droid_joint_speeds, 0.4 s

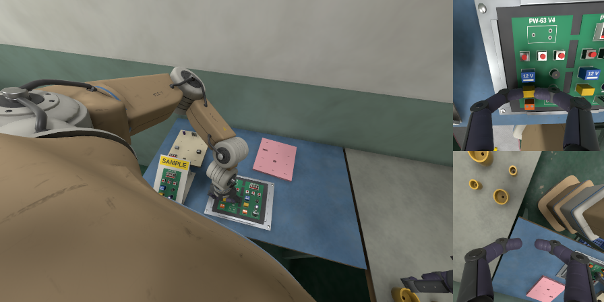R joints 109 45 -117 124 -71 3 29, 318 -293 200, 0 0 -100, -74 67 0, 18, tips 0 -18 130, 0 17 131. L joints 69 23 -117 115 -65 -32 -64, 223 188 17, 0 0 -100, 44 -90 0, 13, tips 0 16 128, 0 -14 129. Torso joints 597. Base. Head 40 55. Camera 71 45 656, 44 37 -82, 64 -77 0

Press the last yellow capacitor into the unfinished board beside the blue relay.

[0.00, 0.00, 0.00, 0.01, 0.00, 0.00, 0.00, 0.86, 0.000, 0.000, 0.000, 0.000, 0.000, 0.000, 0.02, 0.00, 0.01, 0.04, -0.03, 0.01, 0.05, 0.92, 0.000, 0.040, 0.021, 0.000, -0.064, 0.043, 0.001, 0.000, 0.000, 0.000, 0.00, 0.00]
